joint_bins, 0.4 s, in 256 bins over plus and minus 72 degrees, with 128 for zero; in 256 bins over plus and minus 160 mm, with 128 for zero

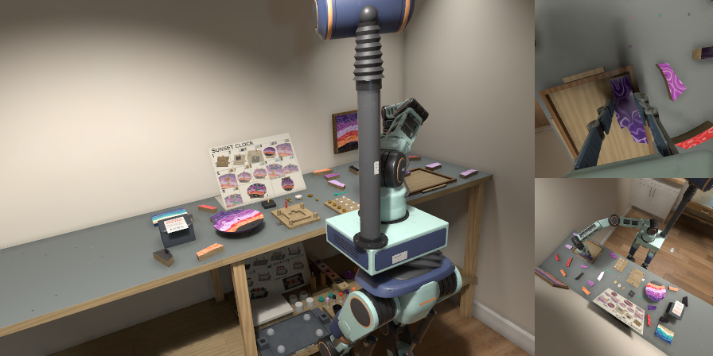R joints 61 72 52 46 -50 79 -115, 527 -462 60, 0 0 -100, 100 -1 0, 44. Torso joints 364. Base. Camera -759 670 648, 88 -34 -33, -39 -91 -11

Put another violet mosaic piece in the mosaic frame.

129 127 128 131 128 126 129 64 128 128 128 128
